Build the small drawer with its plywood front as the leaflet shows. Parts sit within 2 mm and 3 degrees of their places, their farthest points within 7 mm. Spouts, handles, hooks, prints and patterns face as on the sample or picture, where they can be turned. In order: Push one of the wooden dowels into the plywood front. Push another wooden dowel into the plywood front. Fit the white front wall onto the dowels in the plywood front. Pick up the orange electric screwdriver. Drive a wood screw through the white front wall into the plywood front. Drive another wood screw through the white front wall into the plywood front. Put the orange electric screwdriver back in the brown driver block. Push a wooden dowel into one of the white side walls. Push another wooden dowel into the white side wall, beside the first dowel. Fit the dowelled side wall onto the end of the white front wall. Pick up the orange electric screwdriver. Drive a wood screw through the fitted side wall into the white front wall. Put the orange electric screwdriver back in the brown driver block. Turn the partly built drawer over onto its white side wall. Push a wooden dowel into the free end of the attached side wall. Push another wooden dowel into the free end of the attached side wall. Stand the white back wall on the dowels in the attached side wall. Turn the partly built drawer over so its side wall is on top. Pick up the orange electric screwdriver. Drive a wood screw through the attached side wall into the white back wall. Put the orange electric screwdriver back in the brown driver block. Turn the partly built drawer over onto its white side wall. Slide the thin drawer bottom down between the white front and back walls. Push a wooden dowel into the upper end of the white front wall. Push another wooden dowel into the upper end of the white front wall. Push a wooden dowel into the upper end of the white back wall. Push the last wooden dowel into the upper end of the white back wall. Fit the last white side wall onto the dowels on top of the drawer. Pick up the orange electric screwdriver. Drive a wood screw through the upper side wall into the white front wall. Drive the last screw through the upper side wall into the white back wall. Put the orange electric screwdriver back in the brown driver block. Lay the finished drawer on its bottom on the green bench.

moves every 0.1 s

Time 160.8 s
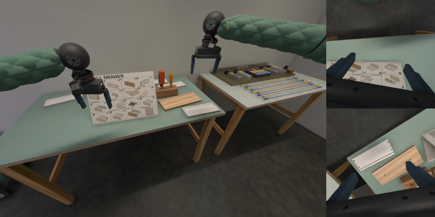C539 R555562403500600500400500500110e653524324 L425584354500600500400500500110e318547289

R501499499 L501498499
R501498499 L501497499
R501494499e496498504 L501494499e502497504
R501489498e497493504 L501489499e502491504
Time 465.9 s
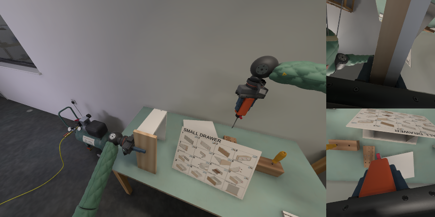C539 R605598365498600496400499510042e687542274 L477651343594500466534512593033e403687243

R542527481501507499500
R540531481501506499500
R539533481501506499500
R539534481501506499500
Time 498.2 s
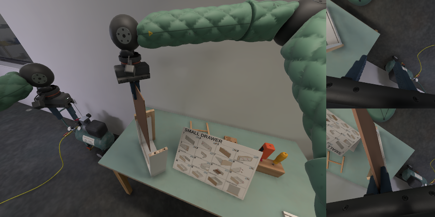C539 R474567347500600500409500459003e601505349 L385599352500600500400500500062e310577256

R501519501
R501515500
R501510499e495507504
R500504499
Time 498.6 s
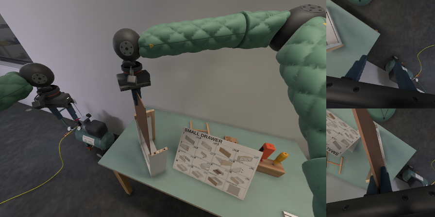C539 R474574347500600500409500459003e600508350 L385599352500600500400500500062e310577256

R500500501
R500498502
R500498503
R501498502
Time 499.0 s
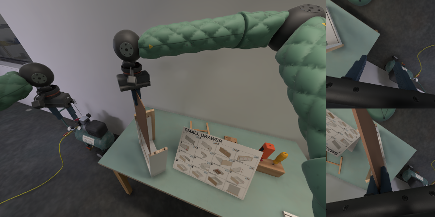C539 R474574349500600500409500459003e600508351 L385599352500600500400500500062e310577256

R502498501
R503499501
R504498501502500501500
R504498501
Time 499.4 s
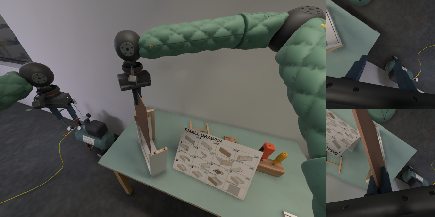C539 R474575350500600499409500459003e601509351 L385599352500600500400500500062e310577256

R504498500
R504498500
R504498501501500499500
hold
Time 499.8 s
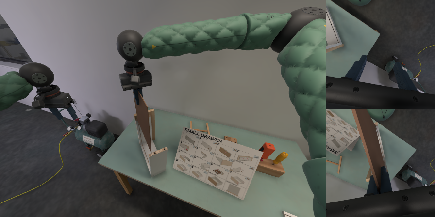C539 R475575350499600500409499458003e602509351 L385599352500600500400500500062e310577256

hold
hold
R499499499
R497500499
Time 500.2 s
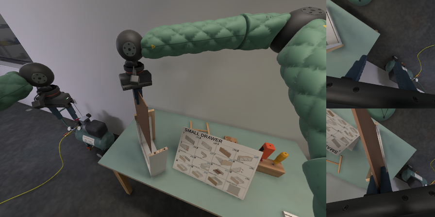C539 R474575350499600501409500458003e602509351 L385599352500600500400500500062e310577256

R497501499
R500501499501500500500
R502502498
R503502498
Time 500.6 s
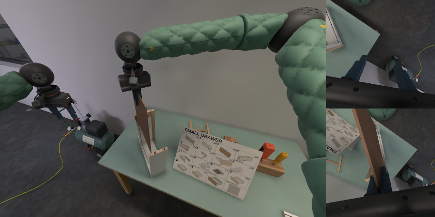C539 R474576350500600501409500458003e600509351 L385599352500600500400500500062e310577256

R502501499501500501500
hold
R501499499501500500500
hold
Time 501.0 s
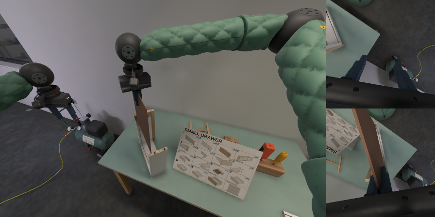C539 R474576350499600501409500458003e601510351 L384599352500600500400500500062e310577256

hold
R500499499
R500499498501501500500
R500499498501502501500
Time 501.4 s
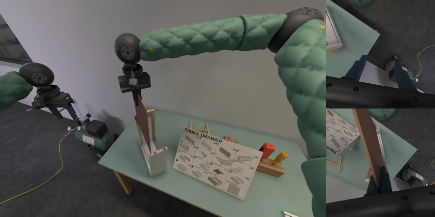C539 R474576350500600502409500458003e600510351 L385599352500600500400500500062e310577256

R500500498501502501500
hold
R502499499501500501500
R503499500501499501500
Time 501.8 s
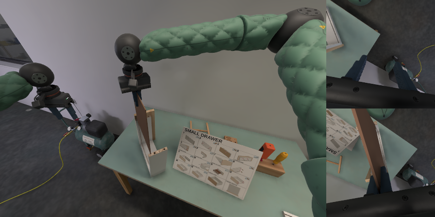C539 R474577350499600502409500459003e600510351 L385599352500600500400500500062e310577256

R503499500501498500500
R503499500501498500500
R503500500501498500500
R502500499
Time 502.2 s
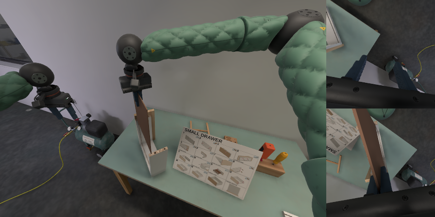C539 R475577350499600502409500458003e601511351 L385599352500600500400500500062e310577256

R501499498501500500500
R499499498501501500500
R499499497501502500500
R499499497501503500500
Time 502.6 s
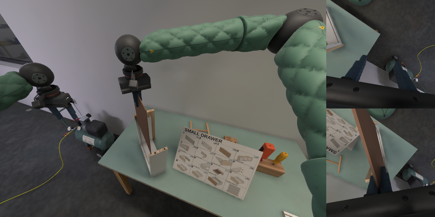C539 R474577350500600502409501459003e600510351 L384599352500600500400500500062e310577256

R499499498501503501500
R501499499
R503499499501499501500
R504500499501498500500
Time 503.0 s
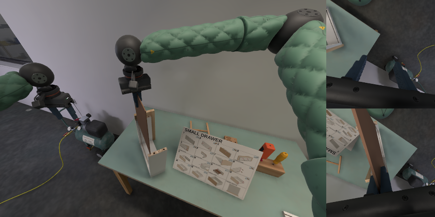C539 R474578349499600503408500460003e601510351 L385599352500600500400500500062e310577256

R504500500501497500500
R504499500
R504499500501497499500
R501499499501499500500
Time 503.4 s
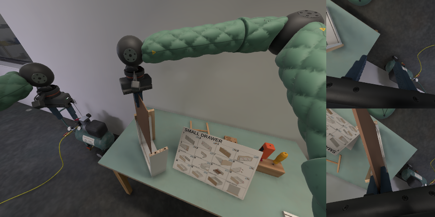C539 R475578350499600503410500457003e602511351 L385599352500600500400500500062e310577256

R500499498501501500500
R499499497501502500500
R500499498
hold
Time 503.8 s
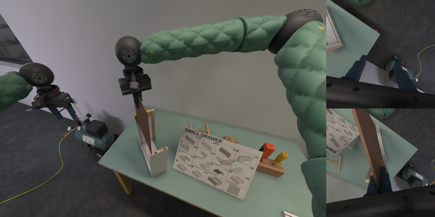C539 R474578349499600503409501458003e601510352 L385599352500600500400500500062e310577256

hold
R502500498
R502500497501501501500
R502501497
R502500497501501501500
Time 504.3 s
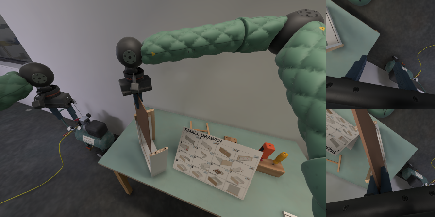C539 R475579349499600504409501458003e601511351 L385599352500600500400500500062e310577256

R501500498
hold
hold
hold
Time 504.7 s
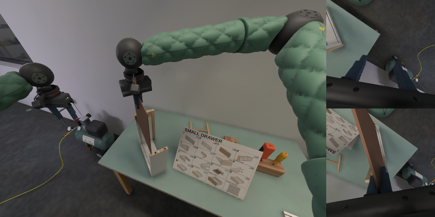C539 R475579349499600505409501458003e601511351 L384599352500600500400500500062e310577256

R502505498
R503511498501500502500
R504515498
R503517498501500501500
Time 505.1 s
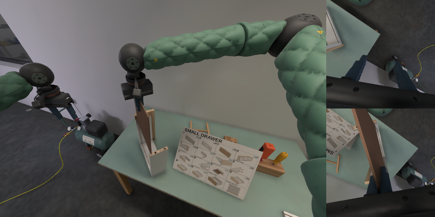C539 R475583349497600506409500458003e603514352 L385599352500600500400500500062e310577257

R501524499e495515507
R500531501e493519509
R500537501e492523510
R500541501e492524510
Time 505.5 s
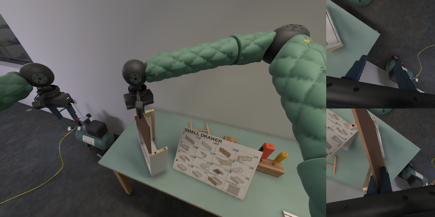C539 R475596349497600506409500458003e601520355 L384599352500600500400500500062e310577257

R500541501e492525509
R500540501e491526509
R500541501e491527509
R500541501e490526508
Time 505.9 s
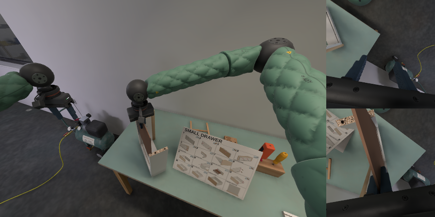C539 R475614350496600507409500458003e599530358 L385599352500600500400500500062e310577256

R500540501e492529508
R500541501e490528507
R500540501e491529507
R500540501e490529506
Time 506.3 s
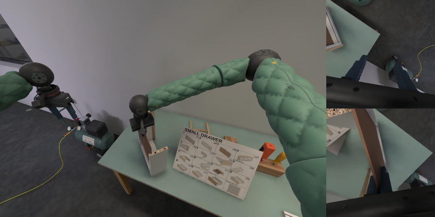C539 R474629351496600507409500458003e596539360 L385599352500600500400500500062e310577256

R500531500e491523505
R501524499e494518504
R500514499e494513503 Le502503505
R501510499e495510502
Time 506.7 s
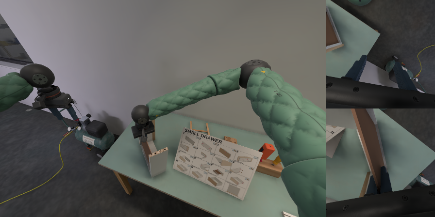C539 R474644351496600507409500458003e594547361 L385600352500600500400500500062e310577256

R501508499499500500500e496509501
R501505499 Le502507505
R501506499
hold
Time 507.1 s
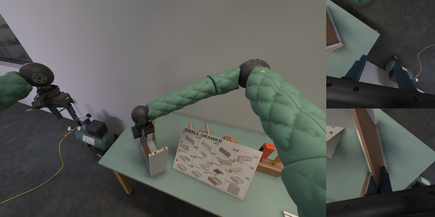C539 R473645352497600507409500458003e593547362 L384599352500600500400500500062e310577257

hold
hold
R501503499
R501501499
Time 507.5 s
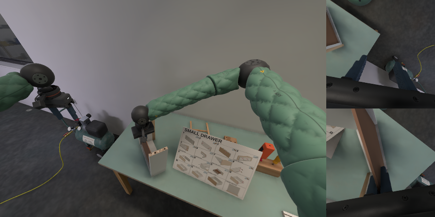C539 R473644352497600507409500458003e593547362 L384600352500600500400500500062e310577257

R501500499
R501500499499500500516
hold
hold
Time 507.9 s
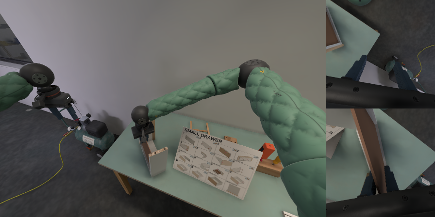C539 R474645352497600507409500458019e594547362 L385599352500600500400500500062e310577256

hold
hold
hold
R502491498
R502483497
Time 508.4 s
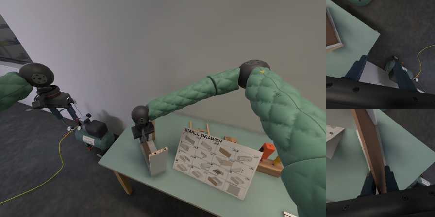C539 R474644351497600506409500458019e594547361 L385599352500600500400500500062e310577256

R502475497
R501471498
R501468498
R502469497
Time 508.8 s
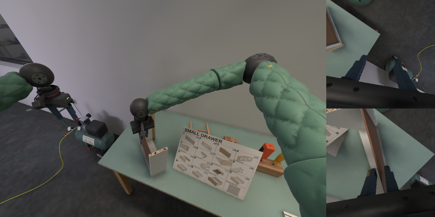C539 R474633351497600506409500458019e596540360 L385599352500600500400500500062e310577256

R502467497
R502468497
R502469497
R502470497e502485497
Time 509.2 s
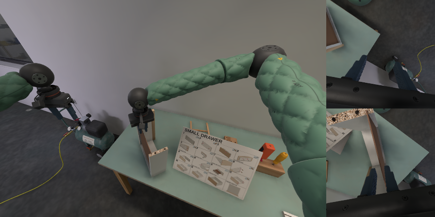C539 R474621350497600506409500458019e598533358 L385599352500600500400500500062e310577256

R502475497e500489498
R502481498e500493499
R502490498e498498500
Re497502501
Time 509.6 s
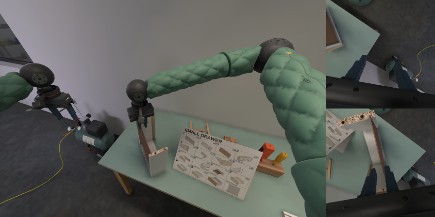C539 R475612350497600506409500458019e599528357 L385600352500600500400500500062e310577256

R501498499
hold
hold
hold
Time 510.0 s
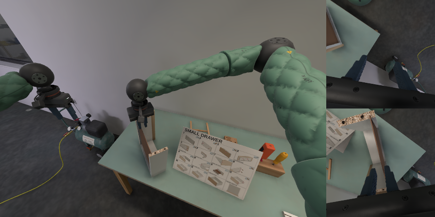C539 R475612350497600506409500458019e599528357 L385599352500600500400500500062e310577256

B497498503
B488491510
B476482519
B465473528
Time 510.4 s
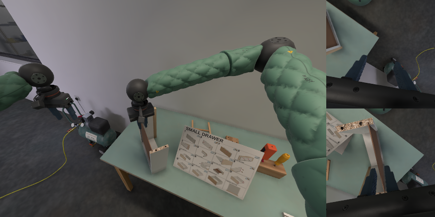C539 R476612347497600505409500458019e602527354 L386600350500600499400500500062e311576256

B458468534
B456466536
B457468535
B461471531
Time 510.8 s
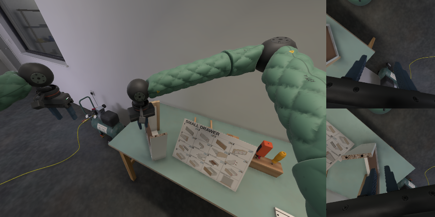C538 R475611350496600507409499458019e600528360 L385598352499600501400499500062e308577263

B472479523
B485488514
hold
hold
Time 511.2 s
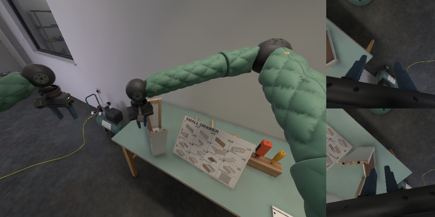C539 R474612352497600506409500458019e598529359 L384600354500600500400500500062e310578258

hold
hold
hold
hold
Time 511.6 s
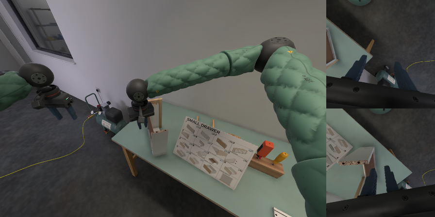C539 R475611349497600506409500458019e600528356 L385599351500600500400500500062e310577255

hold
hold
hold
hold
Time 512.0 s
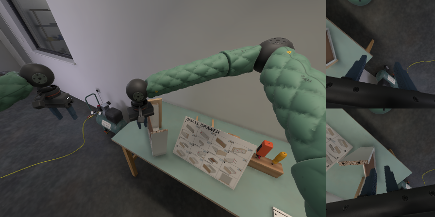C539 R475612350497600506409500458019e599528357 L384599352500600500400500500062e310577256

R509495499500502500500
R520491499500505500500
R533486501500509501500
R542483503499512501500
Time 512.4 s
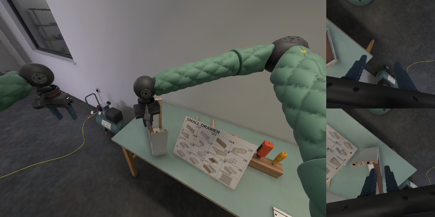C539 R482609350497600506407499464019e608527354 L385599352500600500400500500062e310577256

R548482504499514501500e546493480
R551483505499515500500
R553484506499515500500
R554487506499515500500
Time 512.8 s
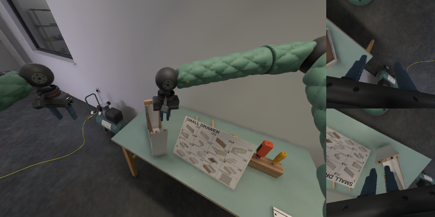C539 R505601353497600505401498488019e628524344 L384599352500600500400500500062e309577256

R554490505499515500500e547501470
R555492505499516500500e545502468
R555495504499516500500e544506467
R556498504499516500500e544510465
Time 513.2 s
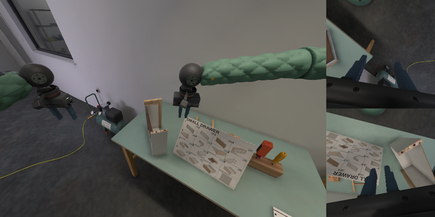C539 R528599356497600504401497511019e649525329 L384599352500600500400500500062e309577256

R555499505499515500500e539511465
R555499506499515500500e537511464
R555499506499516500500e535512463
R555499505499516500500e533513462
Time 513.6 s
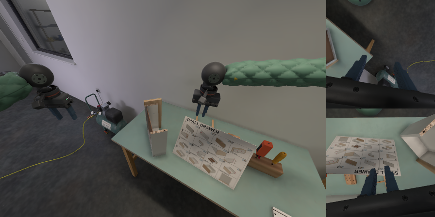C539 R551599359498600503406497533019e666530312 L384600352500600500400500500062e309577256

R556499505499516500500e530512461
R555499505499515500500
R556499506500516499500
R555500505500516499500
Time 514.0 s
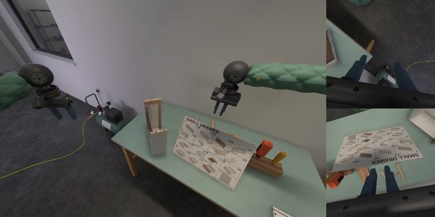C539 R573599361498600503416497554019e679536293 L383599352500600500400500500062e308577256

R554505505499516500500e518513467
R554512506499517500500e516514469
R548520505500516500500e512513474
R544529504500514499500
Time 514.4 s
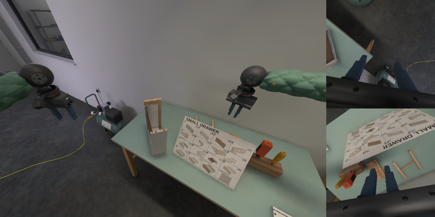C539 R595606364498600502431497573019e687542278 L383599353500600500400500500062e308577256

R536537503500512499500
R530543502499511500500
R524548502500509500500
R521549501500509499500
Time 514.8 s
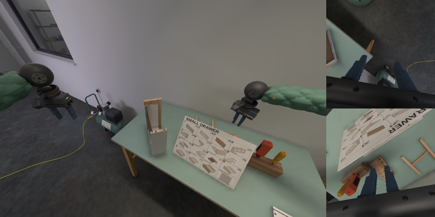C539 R607625366499600501443499582019e690549271 L383599353500600500400500500062e308577257

R519549501500509499500e499508505
R519550501500509500500
R519550501500508500500
R518550500500508500500
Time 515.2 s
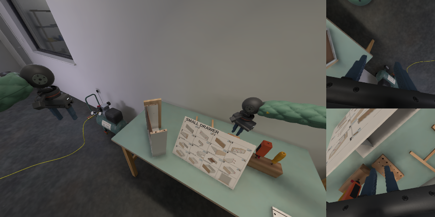C539 R615648366500600500454500589019e690554271 L383600353500600500400500500062e308577256

R519550501500509500500
R519550502500509500500e496509513
R519550502501509500500e495508515
R518548501501509500500
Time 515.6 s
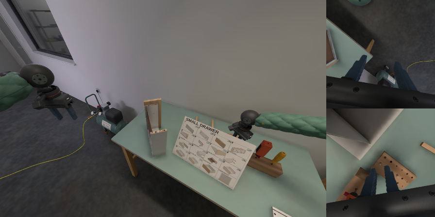C539 R623669368499600500466500594019e689558274 L383600353500600500400500500062e308577256

R517546500500508499500
R515541500500507499500
R510532500
R504521499501502500500
